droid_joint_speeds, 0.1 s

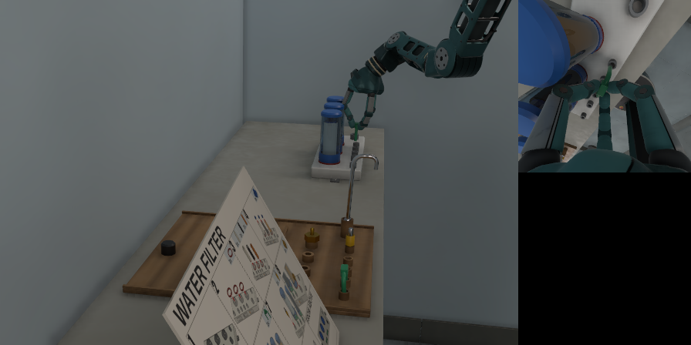R joints 48 23 73 42 -74 120, 463 -286 105, 11 9 -99, -98 -17 -13, 10, tips 0 -15 152, 10 6 149, -11 6 151. Torso joints 819. Base. Camera -17 1489 554, 38 -87 -31, -91 -41 1

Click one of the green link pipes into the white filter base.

[0.00, 0.03, -0.13, 0.02, 0.07, -0.06, 1.00, 0.000, -0.019, 0.019, 0.046, 0.017, 0.028, -0.037, 0.008, 0.036, 0.000, 0.000, 0.000, 0.00]
